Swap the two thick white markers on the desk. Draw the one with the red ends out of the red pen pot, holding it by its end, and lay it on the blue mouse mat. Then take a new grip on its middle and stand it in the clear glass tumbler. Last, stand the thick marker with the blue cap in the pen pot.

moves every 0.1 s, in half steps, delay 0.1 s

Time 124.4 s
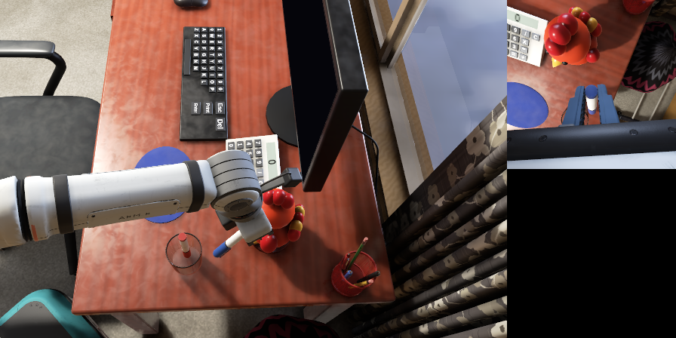C562 R520691320523597511542500409016e418621286

R607470486513522468500
R607470484511522469500
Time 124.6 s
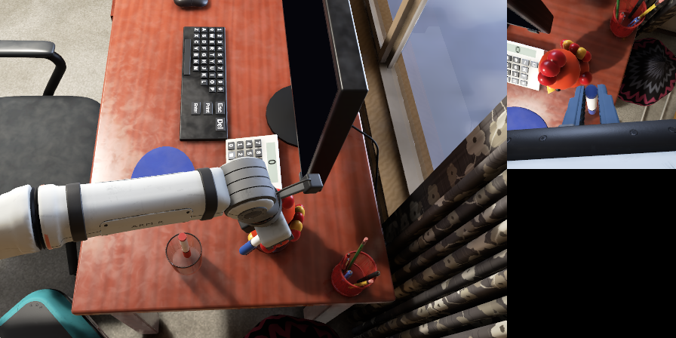C562 R528688319531594513537501407016e420622286

R607470484509520469500
R607470484508520467500
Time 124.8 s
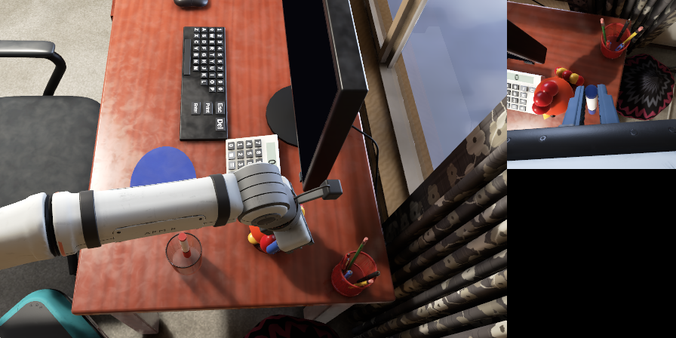C562 R542684317545589513528500404016e425628285

R607468482506522467500
R607468482506522467500
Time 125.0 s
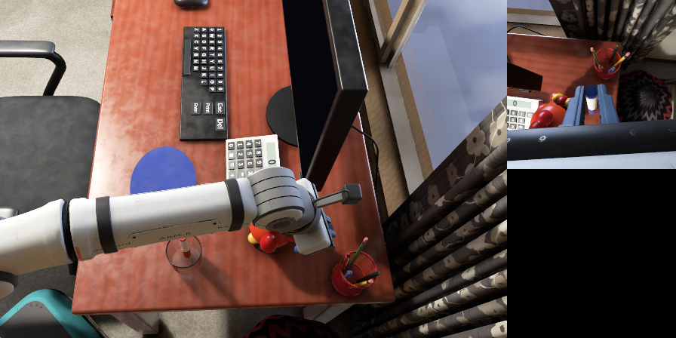C562 R553681315555582512520500402016e430633285

R605474485504522467500
R595494488503518472500
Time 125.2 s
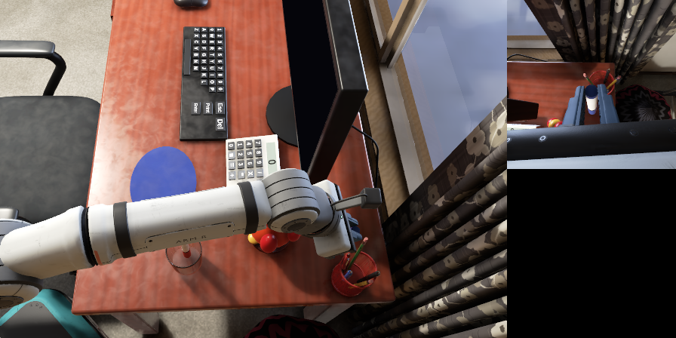C562 R564678313565576509513501401016e435641286

R580516491502514478500
R552532494500508486500
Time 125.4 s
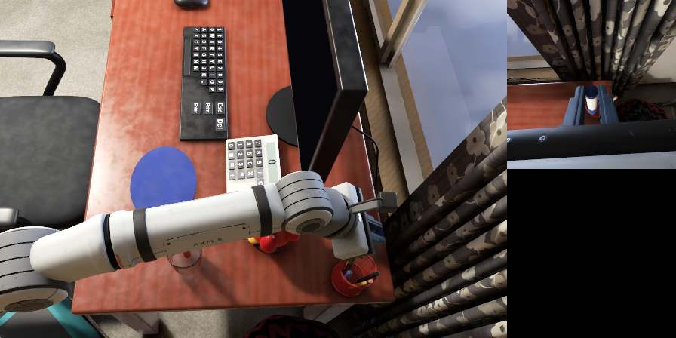C562 R572679312571570506507501400016e441651287

R528534499
R508518501
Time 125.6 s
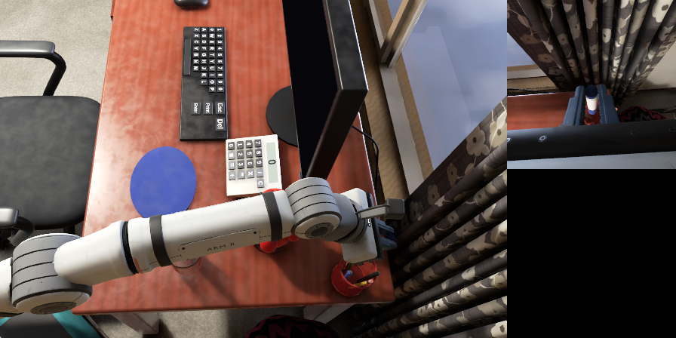C562 R575683311573568505506500400016e443656287

hold
hold
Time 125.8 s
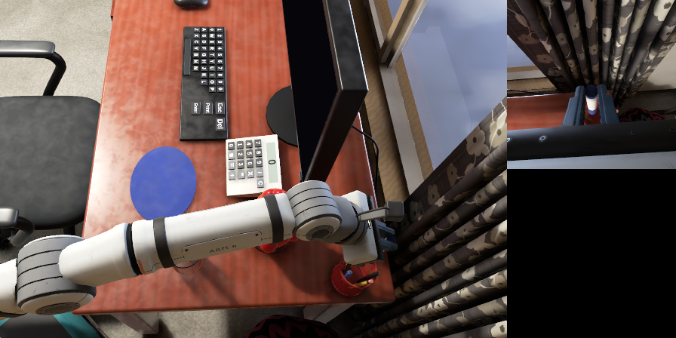C562 R576684311573568505506500400016e443657288

hold
hold
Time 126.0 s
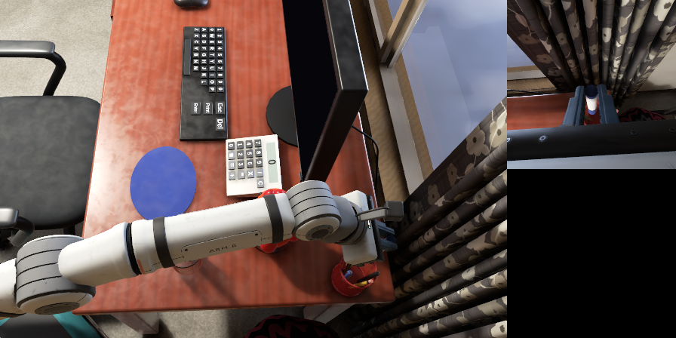C562 R576684311573568505506500400016e443657288

R500518500498500500500
R498538500496502500500
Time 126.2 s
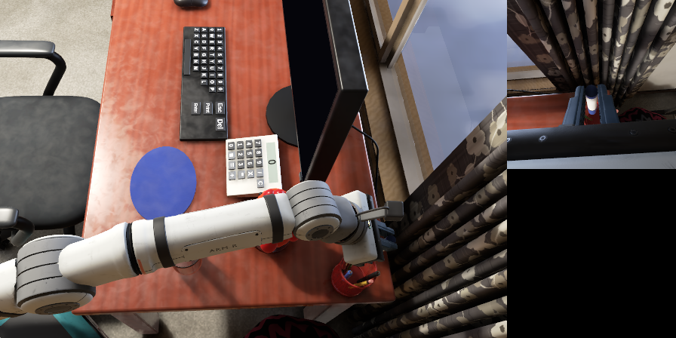C562 R576685311573568504506500400016e443656288

R498562500494502501500
R498572502492502501500
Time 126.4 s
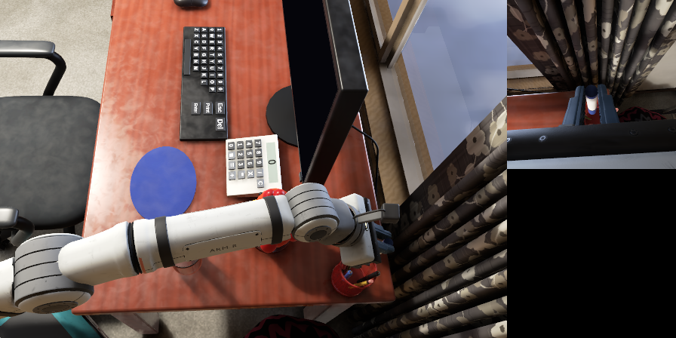C562 R575691311573568502505498400016e442655288

R500578500494502501500
R500580500
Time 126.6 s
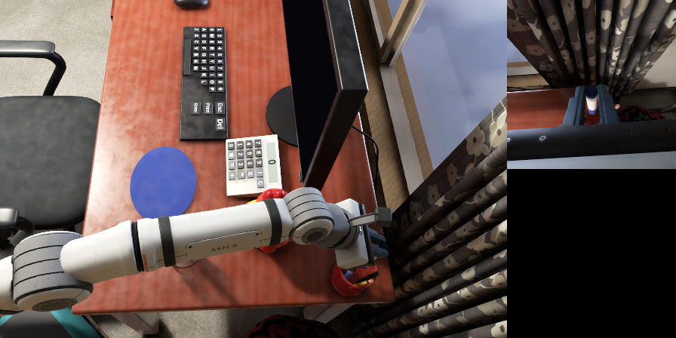C562 R575697312573569501505496400016e442655288

R500580498
R500576500
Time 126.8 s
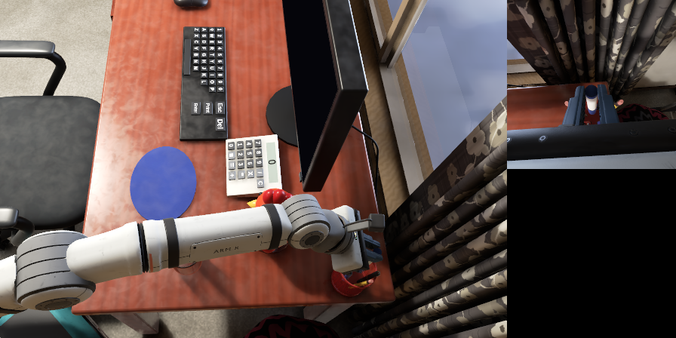C562 R575705312573569500504495400016e443656289

R500568500
R500556500
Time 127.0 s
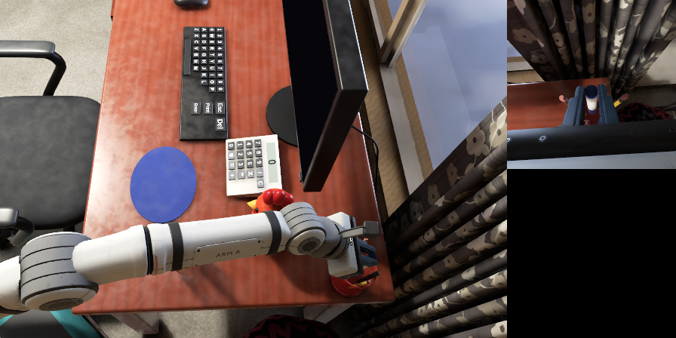C562 R576713312573569500504495400016e443658289

R498540498
R498524498
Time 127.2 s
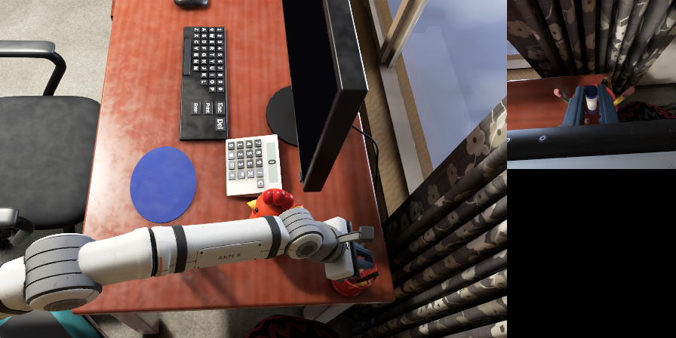C562 R575719312573569500505495400016e444661289

R500518500
R500516500
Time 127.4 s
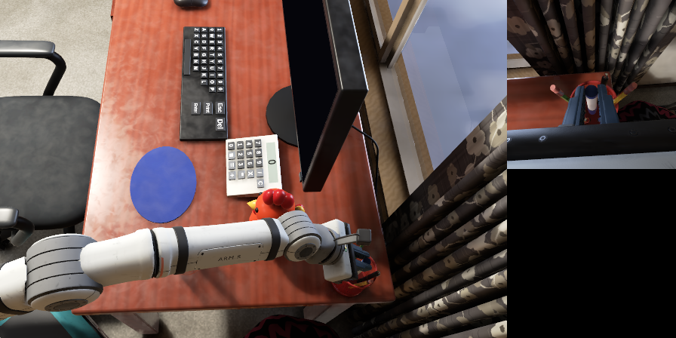C562 R575721312573569500505495400016e444661289

R500510500
hold
